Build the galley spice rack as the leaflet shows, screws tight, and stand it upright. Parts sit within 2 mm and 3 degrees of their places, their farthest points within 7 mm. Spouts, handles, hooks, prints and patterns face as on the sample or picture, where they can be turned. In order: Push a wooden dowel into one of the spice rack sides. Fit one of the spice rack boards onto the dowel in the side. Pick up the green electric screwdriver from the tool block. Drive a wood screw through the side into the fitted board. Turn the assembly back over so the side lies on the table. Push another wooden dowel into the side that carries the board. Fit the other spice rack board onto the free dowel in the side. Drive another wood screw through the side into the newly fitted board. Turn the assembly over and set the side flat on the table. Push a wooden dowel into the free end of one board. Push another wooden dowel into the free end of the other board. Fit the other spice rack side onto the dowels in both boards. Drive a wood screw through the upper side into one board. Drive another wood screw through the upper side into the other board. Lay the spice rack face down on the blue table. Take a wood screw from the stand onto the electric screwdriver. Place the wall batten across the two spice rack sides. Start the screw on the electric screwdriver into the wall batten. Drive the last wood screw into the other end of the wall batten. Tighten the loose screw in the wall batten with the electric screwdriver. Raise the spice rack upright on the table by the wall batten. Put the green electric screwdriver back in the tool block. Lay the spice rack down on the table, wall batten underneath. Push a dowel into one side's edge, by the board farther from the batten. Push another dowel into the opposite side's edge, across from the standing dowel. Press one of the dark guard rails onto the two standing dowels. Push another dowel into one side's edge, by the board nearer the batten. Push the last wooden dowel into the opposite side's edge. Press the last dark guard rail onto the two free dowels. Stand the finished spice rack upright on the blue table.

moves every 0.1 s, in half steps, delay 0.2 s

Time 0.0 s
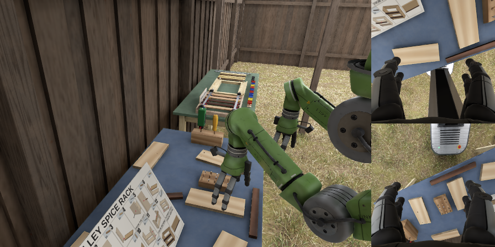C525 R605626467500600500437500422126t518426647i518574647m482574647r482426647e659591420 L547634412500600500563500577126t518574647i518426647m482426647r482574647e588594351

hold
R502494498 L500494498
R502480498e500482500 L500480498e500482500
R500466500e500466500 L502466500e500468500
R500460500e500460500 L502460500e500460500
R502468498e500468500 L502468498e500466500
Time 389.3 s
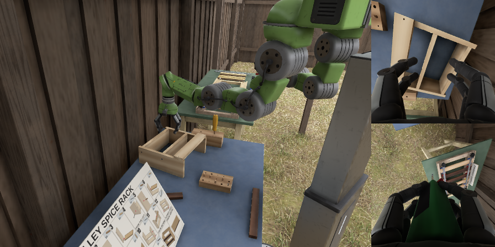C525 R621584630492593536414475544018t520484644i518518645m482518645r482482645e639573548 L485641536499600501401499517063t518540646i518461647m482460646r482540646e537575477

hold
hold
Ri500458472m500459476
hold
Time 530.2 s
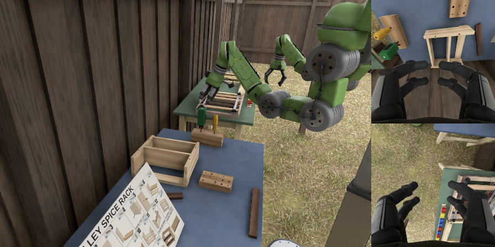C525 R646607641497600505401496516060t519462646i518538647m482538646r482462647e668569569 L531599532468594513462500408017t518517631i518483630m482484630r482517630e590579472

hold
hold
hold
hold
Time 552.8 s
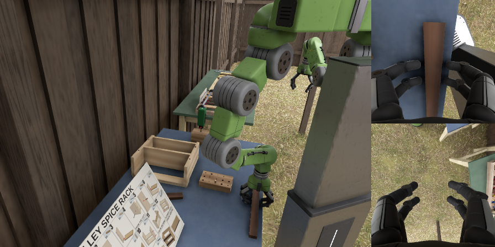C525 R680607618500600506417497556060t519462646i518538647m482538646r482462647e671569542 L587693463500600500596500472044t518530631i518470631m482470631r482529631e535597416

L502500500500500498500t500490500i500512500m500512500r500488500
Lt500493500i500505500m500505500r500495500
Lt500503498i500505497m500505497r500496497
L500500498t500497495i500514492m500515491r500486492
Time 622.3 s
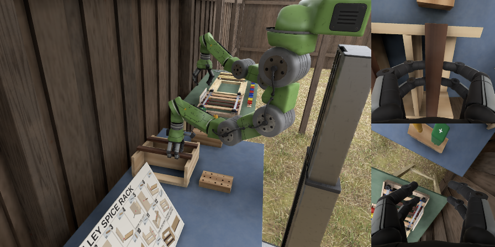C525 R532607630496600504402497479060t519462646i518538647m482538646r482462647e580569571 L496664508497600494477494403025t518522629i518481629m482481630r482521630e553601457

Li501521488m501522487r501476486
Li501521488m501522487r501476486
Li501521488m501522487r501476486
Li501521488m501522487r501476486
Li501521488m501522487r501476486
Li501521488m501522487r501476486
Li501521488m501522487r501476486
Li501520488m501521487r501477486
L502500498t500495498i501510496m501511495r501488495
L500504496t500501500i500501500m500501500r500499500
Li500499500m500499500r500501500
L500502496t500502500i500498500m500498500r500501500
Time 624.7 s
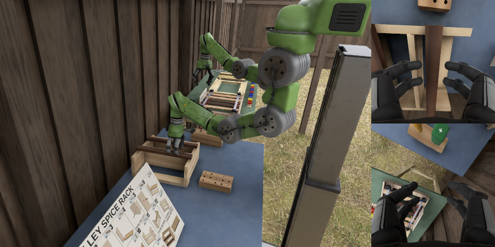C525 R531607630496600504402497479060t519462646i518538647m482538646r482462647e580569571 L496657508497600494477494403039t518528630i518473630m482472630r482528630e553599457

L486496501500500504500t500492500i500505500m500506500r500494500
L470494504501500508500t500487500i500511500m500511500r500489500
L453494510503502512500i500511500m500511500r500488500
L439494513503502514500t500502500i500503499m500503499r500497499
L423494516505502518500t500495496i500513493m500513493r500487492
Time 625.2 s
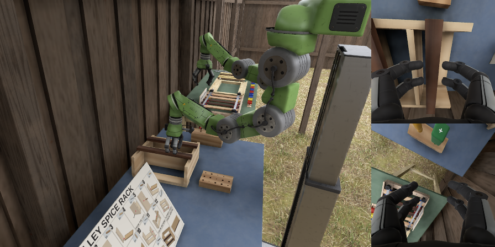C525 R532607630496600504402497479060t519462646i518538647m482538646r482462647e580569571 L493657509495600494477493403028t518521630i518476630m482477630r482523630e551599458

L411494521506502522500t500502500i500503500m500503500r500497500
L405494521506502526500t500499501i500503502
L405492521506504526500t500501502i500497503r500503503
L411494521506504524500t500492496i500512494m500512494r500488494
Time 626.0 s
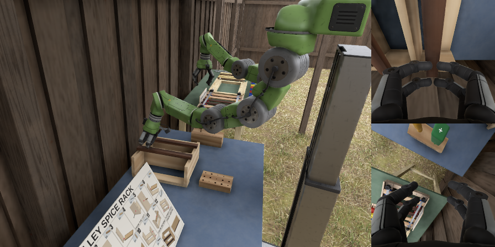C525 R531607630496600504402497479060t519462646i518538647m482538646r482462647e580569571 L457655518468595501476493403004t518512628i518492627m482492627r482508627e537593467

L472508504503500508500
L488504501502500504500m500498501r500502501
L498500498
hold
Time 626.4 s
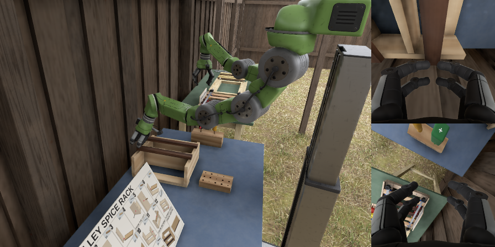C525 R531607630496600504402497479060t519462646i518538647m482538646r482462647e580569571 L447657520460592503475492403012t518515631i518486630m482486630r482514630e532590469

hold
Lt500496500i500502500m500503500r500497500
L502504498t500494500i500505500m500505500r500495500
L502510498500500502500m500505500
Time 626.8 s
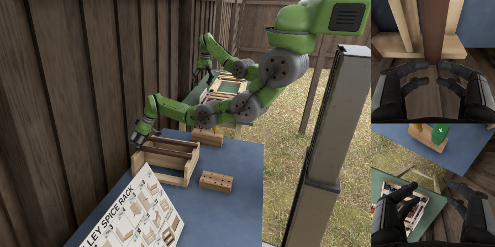C525 R532607630496600504402497479060t519462646i518538647m482538646r482462647e580569571 L447657520459591504475493403013t518515631i518486630m482486631r482514630e532590469

L502514498t500496500i500505500m500505500r500495500
L502518496t500497500i500505500m500505500r500495500
L504526496i500500501m500505500r500495500
L504532494t500497501m500504500r500496500
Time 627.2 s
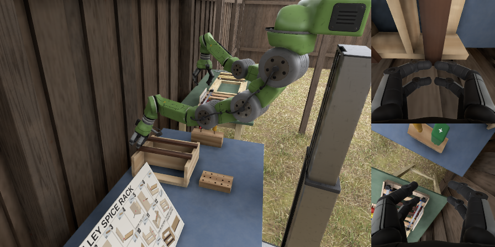C525 R532607630496600504402497479060t519462646i518538647m482538646r482462647e580569571 L446658521458591504475493403003t518509630i518490630m482490631r482510631e532590470

L503536492
L503542492i500497502
L505548492500500498500t500498502
L506550494t500495498i500510496m500515490r500485490
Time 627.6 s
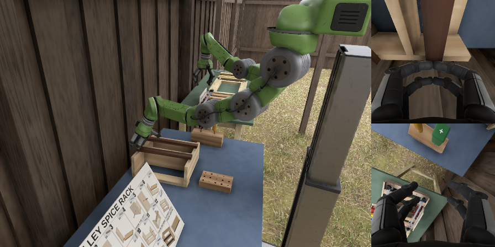C525 R532606630495600504402496479060t519462646i518538647m482538646r482462647e580569571 L446659521458591504475493403000t518506628i518492628m482493632r482507632e531590470

Lt500488492i500522486m500526477r500474477
Lt500483487i500529478m500533466r500467466
Lt500483489i500528480r500468467
Li500528481m500532469r500469469
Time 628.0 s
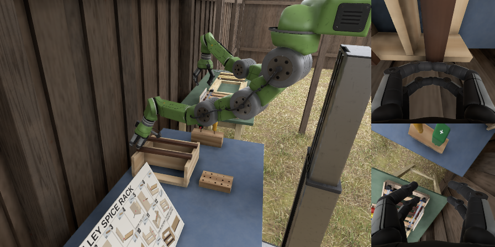C525 R532606630495600504402496479060t519462646i518538647m482538646r482462647e580569571 L446660521459591505475494403000t518504625i518493625m482495631r482505631e530588471

L509538487i500527482m500531470r500469470
L517512487t500489495i500521489m500524479r500476479
L529486482496500496500t500500502i500506500m500507494r500494494
L552478478495500492500t501509504i500494504m500492500r500508500
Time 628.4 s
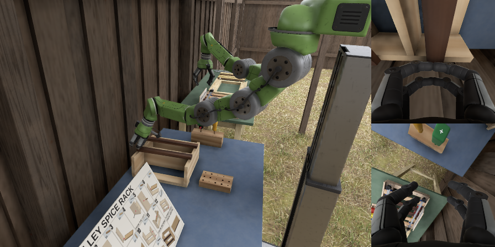C525 R532606630495600504402496479060t519462646i518538647m482538646r482462647e580569571 L446660522459591505475494403000t518504625i518493625m482495630r482505630e530589471

L572478476497498490500t501510504i500492504m500490501r500510501
L594486471497498486500i500492503
L606490470495498482500m500495501
L608496470494498480500t500501500
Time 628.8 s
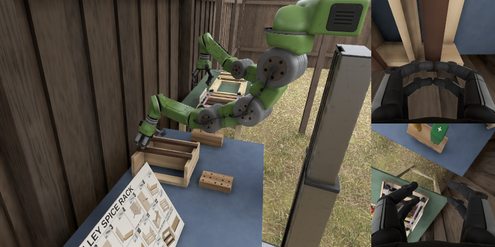C525 R531607630496600504402497479060t519462646i518538647m482538646r482462647e580569571 L455658518464593502475493403004t518511629i518490629m482491629r482510629e537594466

L606500470494498480500
L606502470494498478500
L606500470492498479500
L604500470492500479500
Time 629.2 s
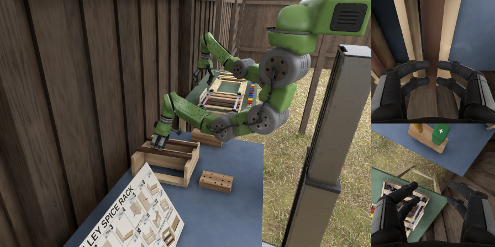C525 R532606630496600504402496479060t519462646i518538647m482538646r482462647e580569571 L475656513474597500476493403012t519514631i518486630m482486631r482515630e549599460

L598502470494500480500
L586504475497498482500
L571506479497498484500
L551510484497500488500
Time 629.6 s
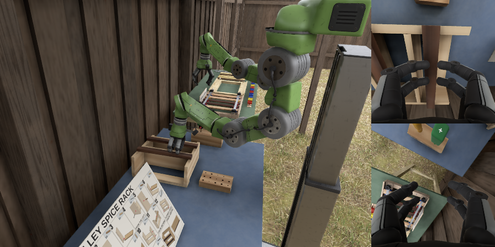C525 R531607630496600503402497479060t519462646i518538647m482538646r482462647e580569571 L496657507488599495475492403013t519514631i518486631m482486631r482515630e558601453

L535512489497500492500
L518508495
L508502495
hold
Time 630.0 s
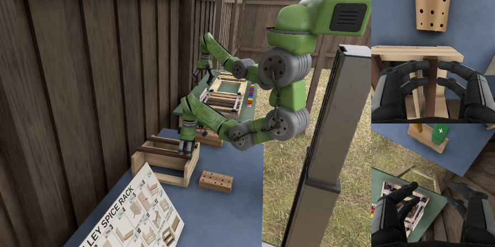C525 R532607630496600504402497479060t519462646i518538647m482538646r482462647e580569571 L510659503497600493475492403013t519514631i518486631m482486631r482515630e563601449

hold
L500500498t500497500i500503500m500503500r500497500
L498504502t500494500i500505500m500505500r500495500
L496510506500500498500
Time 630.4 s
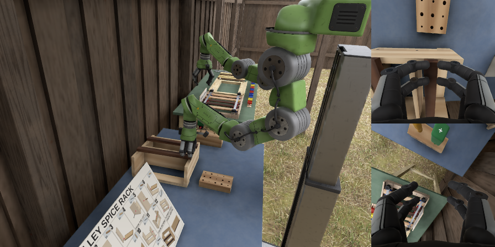C525 R531607630496600504402497479060t519462646i518538647m482538646r482462647e580569571 L511659503498600493475492403013t519514631i518486631m482486631r482515630e563601449

L496514504t500496500i500505500m500505500r500495500
L498514500t500497500i500505500m500505500r500495500
L502520496t500497500i500504500m500505500r500495500
L504530496t500497501i500504501r500496501
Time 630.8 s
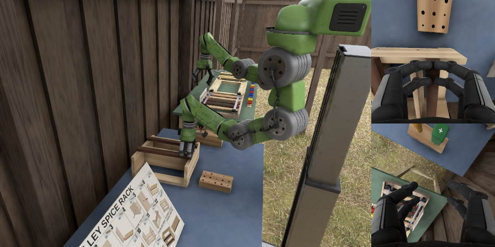C525 R532607630496600504402497479060t519462646i518538647m482538646r482462647e580569571 L510660504499600493475492403002t519509630i518491630m482490630r482510631e562601450

L504534494t500501500i500501500m500501500r500499500
L504536494t500493495i500513492m500513492r500487492
L501538492t500484488i500524481m500524480r500475480
L503538492t500479484i500530473m500530472r500469472
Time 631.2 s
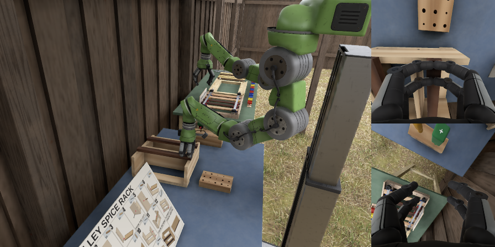C525 R532606630495600504402496479060t519462646i518538647m482538646r482462647e580569571 L510662505497600493475493403000t519507629i518494629m482494630r482507630e562601451

Li500529475m500529474r500470474
Lm500529475
Lt500502504i500499504m500499504r500501504
Lt500499504i500501504m500500504r500498504
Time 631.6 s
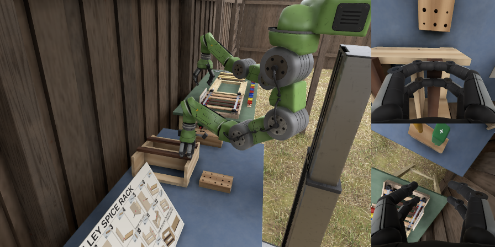C525 R532606630495600504402496479060t519462646i518538647m482538646r482462647e580569571 L510662505497600494475493403000t519506627i518495627m482496627r482506627e562602451

L503528490t500506504i500493504m500492504r500506504
L503494490t500512503i500487503m500487503r500511503
L503456488t500520503i500482502m500482502r500520502
L501428492t499523502i500479501m500478501r500525501
L504422496t500512501i500487500m500487500r500513500
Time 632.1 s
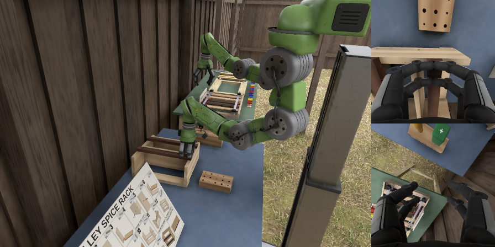C525 R532607630496600504402496479060t519462646i518538647m482538646r482462647e580569571 L511662505498600493475492403003t519510629i518491629m482491629r482509629e562601451

L506434496t500503500r500505500
L504446498i500499500m500499500r500498500
L502460498
L498472498
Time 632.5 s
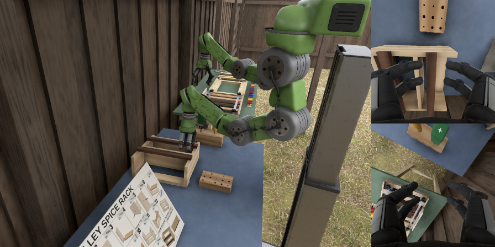C525 R531607630496600504402497479060t519462646i518538647m482538646r482462647e580569571 L510649504498600493475493403040t518530631i518473630m482473630r482529631e562596450

L498486498
hold
hold
hold
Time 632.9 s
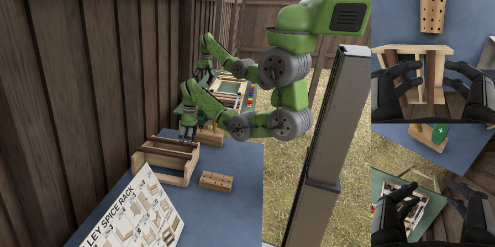C525 R532607630496600504402497479060t519462646i518538647m482538646r482462647e580569571 L511641504498600493475492403038t519528631i518473630m482473630r482527631e561593451

hold
hold
B499498496
B494493486
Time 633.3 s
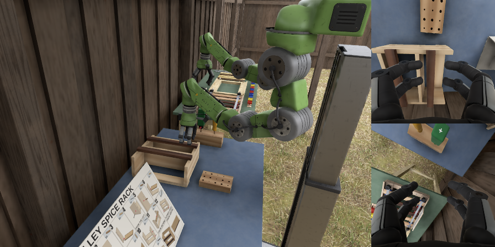C525 R532607630496600504402497479060t519462646i518538647m482538646r482462647e580569571 L511641504499600493475492403038t519528631i518473630m482473630r482527631e561593451

B488485470
B481478455
B476472442
B471468434
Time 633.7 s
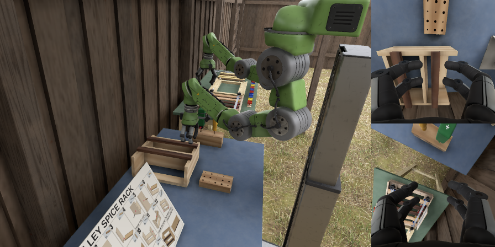C525 R540607634497600504402497483060t519462646i518538647m482538646r482462647e588569574 L514642509499600493471493404038t519528631i518473630m482473630r482527631e564593455

B469465428
B469465427
B471467430
B473470436
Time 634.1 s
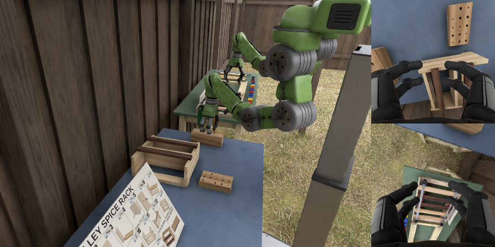C525 R590607653497600504400497501060t519462646i518538647m482538646r482462647e624569584 L541641535497600493454492412038t519528631i518473630m482473630r482527631e579593471

B478475446
B483481459
B490488475
B496495490
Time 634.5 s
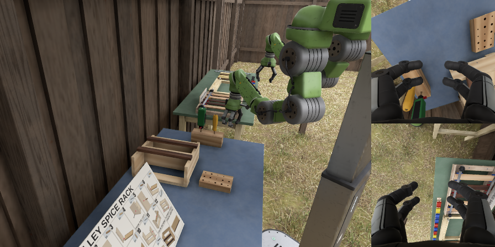C525 R637607661497600505402496519060t519462646i518538647m482538646r482462647e661569587 L568641553496600493440492421038t519528631i518473630m482473630r482527631e596593485

hold
hold
hold
hold
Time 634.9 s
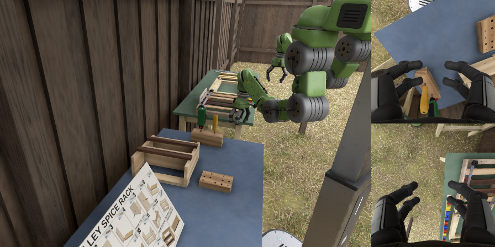C525 R654607661497600505403496525060t519462646i518538647m482538646r482462647e670569587 L579641558495600494435492425038t519528631i518473630m482473630r482527631e600593488

hold
hold
hold
hold
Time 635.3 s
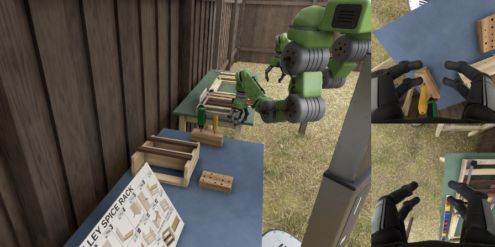C525 R653607661498600505403497525060t519462646i518538647m482538646r482462647e670569586 L578641558496600494435492425038t519528631i518473630m482473630r482527631e600593488

hold
L496500496
L487504489502492496500
L473508482503484490500
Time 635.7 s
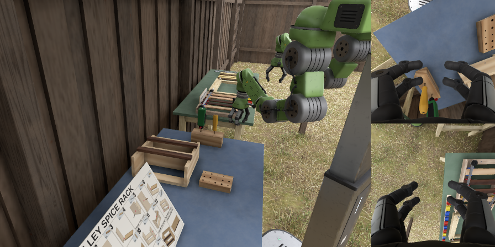C525 R653607661498600505403497525060t519462646i518538647m482538646r482462647e670569587 L578641558495600494435492425038t519528631i518473630m482473630r482527631e600593488

L456512473505478484500
L441516464505472482500
L426520456504464476500
L418520446504460472500
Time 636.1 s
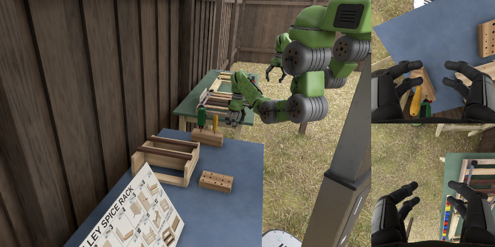C525 R653607661498600505403496525060t519462646i518538647m482538646r482462647e670569587 L573643555503600496442498418038t519528631i518473630m482473630r482527631e598593486

L413516436506456471500
L414514428506454471500
L420514422508452473500
L423512416510450473500
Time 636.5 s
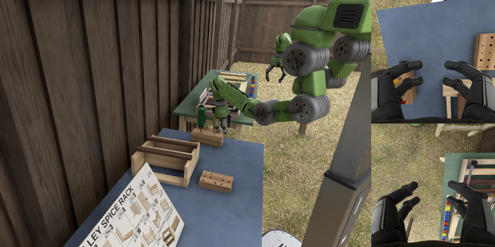C525 R653607661498600505403497525060t519462646i518538647m482538646r482462647e670569587 L557647545523597503468510406038t519528631i518473630m482473630r482527631e591592483

L427512409512450475500e467504466
L429510407512450477500e469504464
L432512403512448477500e469502462
L432512399512446477500e465498461
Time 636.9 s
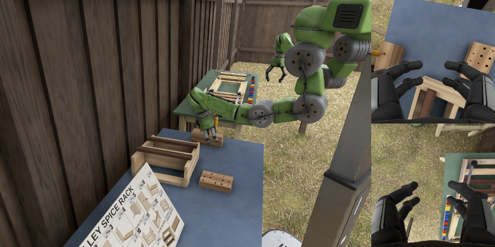C525 R653607661498600505403496525060t519462646i518538647m482538646r482462647e670569587 L540649529538590521507520402038t519528631i518473630m482473630r482527631e583592477

L432512397514444477500e459498459
L434512395514444475500e454496453
L436514393514444475500e450496450
Re498498502 L440518394514444475500e450498446
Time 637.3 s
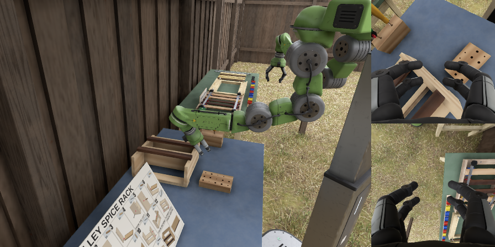C525 R653607661498600505403497525060t519462646i518538647m482538646r482462647e670569587 L528652511541581542543524413038t519528631i518473630m482473630r482527631e576592468

R502498498 L448526402514446473500
L459532409514448471500
L468532426514454471500
L478530444512462473500
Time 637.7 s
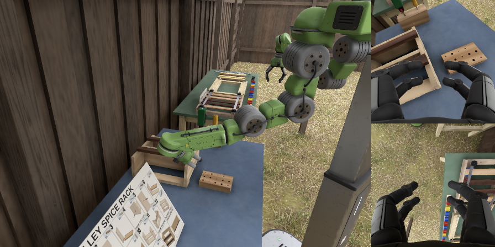C525 R653607661498600505403497525060t519462646i518538647m482538646r482462647e670569587 L513656488532565569581519445038t519528631i518473630m482473630r482527631e565591456

L487522465510472475500
L495516482508482479500
L500514504505490490500
L505512516
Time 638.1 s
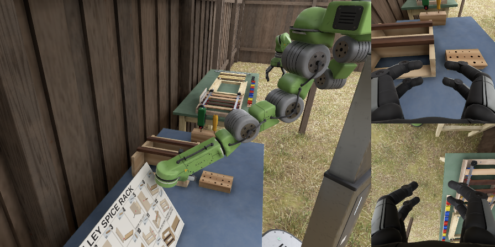C525 R653607661498600505403497525060t519462646i518538647m482538646r482462647e670569587 L507661476522551583596504471038t519528631i518473630m482473630r482527631e556590446

L505506516
L504500506498500500500
hold
hold
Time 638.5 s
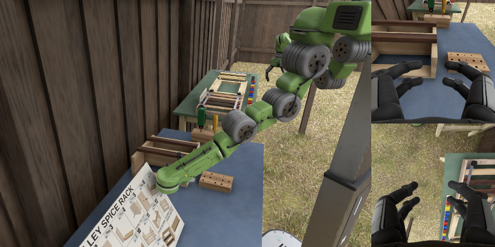C525 R653607661498600505403497525060t519462646i518538647m482538646r482462647e670569587 L507664477521548585597500476038t519528631i518473630m482473630r482527631e554591445

hold
hold
L502498502
L504498504
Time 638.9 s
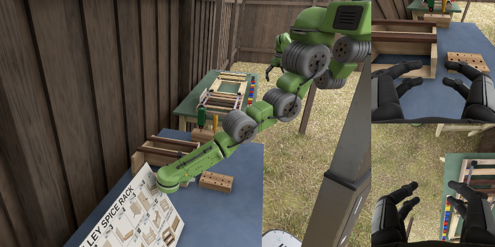C525 R653607661498600505403497525060t519462646i518538647m482538646r482462647e670569587 L507664477521549585597500476038t519528631i518473630m482473630r482527631e555591445

hold
hold
hold
L505506512t500498499i500502500m500502500r500498500e507512510
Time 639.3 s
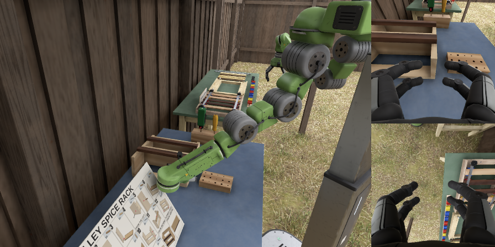C525 R653607661498600505403497525060t519462646i518538647m482538646r482462647e670569587 L507664478521549585597500476038t519528631i518473630m482473630r482527631e555591446

L510516527500502500500t500496498i500506498m500506498r500494498
L513524541t500498499i500502499m500502499r500498499
Re498496502 L513524545t500500501i500499501m500500501r500501501e516526525
L515524545t500501501r500503501
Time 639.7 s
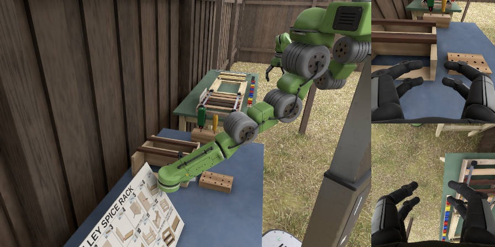C525 R653607661498600505403497525060t519462646i518538647m482538646r482462647e670569587 L508665480521549585597500476037t519527631i518474630m482473630r482526630e556593447

L513522541m500498501r500502501
L511518533
L508512523
L505506512
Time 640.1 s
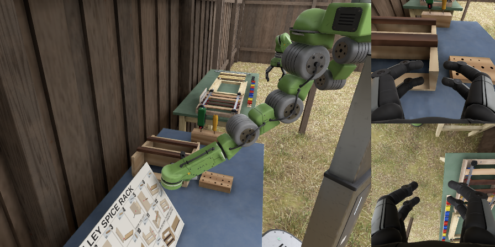C525 R653607661498600505403497525060t519462646i518538647m482538646r482462647e670569587 L510670489522549584597500475035t519526631i518475630m482475631r482526631e559598452

hold
hold
hold
Lt500494500i500505500m500505500r500495500
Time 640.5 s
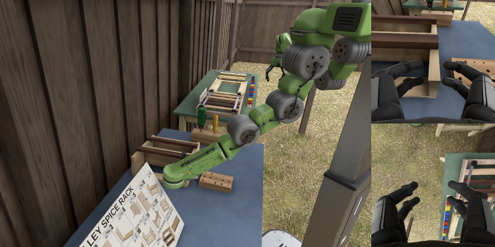C525 R653607661498600505403497525060t519462646i518538647m482538646r482462647e670569587 L511673494522549585597500475035t519526631i518474631m482474631r482526631e560599454

hold
Li500505500m500505500r500495500
Lt500498500i500505500m500505500r500495500
Lt500499500i500505500m500505500r500495500
Lt500498500i500505500m500505500r500495500
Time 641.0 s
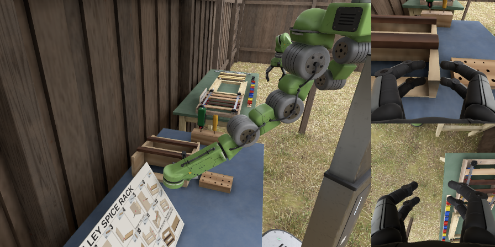C525 R653607661498600505403497525060t519462646i518538647m482538646r482462647e670569587 L511673494522549585597500475025t519520631i518479631m482479631r482521631e560599454

Lt500497500i500505500m500505500r500495500
Lt500497500i500505500m500505500r500495500
Lt500496500i500505500m500505500r500495500
Lt500496500i500505500m500505500r500500499
